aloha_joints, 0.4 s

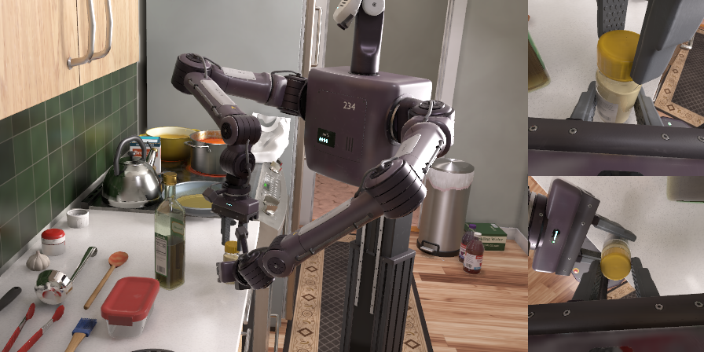R joints 104 27 -112 114 -71 4 165, 400 -79 122, 1 -1 -100, 20 -98 1, 38. L joints 78 25 -125 85 -1 38 55, 400 -87 45, -32 -85 -43, -93 36 -1, 42. Torso joints 849. Camera 1264 963 718, -65 -70 -30, -75 66 5
[1.365, 0.429, -2.179, 1.492, -0.015, 0.667, 0.957, 0.38, 1.813, 0.463, -1.954, 1.996, -1.242, 0.073, 2.875, 0.34, 0.849]

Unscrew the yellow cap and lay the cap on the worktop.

[1.366, 0.424, -2.179, 1.485, -0.018, 0.679, 0.958, 0.30, 1.822, 0.465, -1.966, 2.003, -1.224, 0.077, 2.677, 0.00, 0.850]
